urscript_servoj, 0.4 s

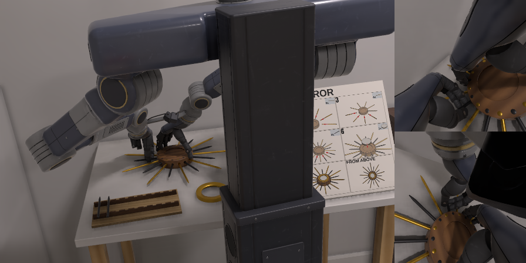R joints 2 85 -125 68 67 -24 48, 544 83 831, 0 0 -100, 73 68 0, 96, tips 15 -17 120, 21 111 122, 3 111 124, -13 105 123, -28 102 104. L joints 49 55 -95 86 32 -53 41, 556 167 822, 0 0 -100, -99 17 0, 3, tips 14 -37 124, 23 -56 125, 6 -55 125, -10 -43 56, -22 -42 51. Torso joints 603. Base. Camera -773 248 1479, 90 -17 -40, -22 -97 -9
servoj([0.0405, 1.4842, -2.1737, 1.1854, 1.1673, -0.4261, 0.8296]) # right
rq_move(0) # right
set_thumb([0.015, -0.017, 0.120]) # right
set_index([0.021, 0.111, 0.122]) # right
set_middle([0.003, 0.111, 0.124]) # right
set_ring([-0.013, 0.105, 0.123]) # right
set_little([-0.028, 0.102, 0.104]) # right
servoj([0.8482, 0.9673, -1.6651, 1.4997, 0.5633, -0.9193, 0.7127]) # left
rq_move(247) # left
set_thumb([0.014, -0.037, 0.124]) # left
set_index([0.023, -0.056, 0.125]) # left
set_middle([0.006, -0.055, 0.125]) # left
set_ring([-0.010, -0.043, 0.056]) # left
set_little([-0.022, -0.042, 0.051]) # left
set_torso([0.603])
set_base([0.000, 0.000, 0.0000])

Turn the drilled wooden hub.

servoj([0.0388, 1.4829, -2.1746, 1.1832, 1.1710, -0.4272, 0.8273]) # right
set_thumb([0.014, -0.008, 0.122]) # right
set_index([0.021, 0.099, 0.126]) # right
set_middle([0.003, 0.103, 0.125]) # right
set_ring([-0.012, 0.102, 0.123]) # right
servoj([0.8468, 0.9688, -1.6632, 1.5032, 0.5645, -0.9236, 0.7139]) # left
rq_move(234) # left
set_thumb([0.014, -0.036, 0.124]) # left
set_index([0.023, -0.059, 0.125]) # left
set_middle([0.006, -0.058, 0.125]) # left
set_ring([-0.010, -0.044, 0.056]) # left
set_base([0.000, 0.000, -0.0004])
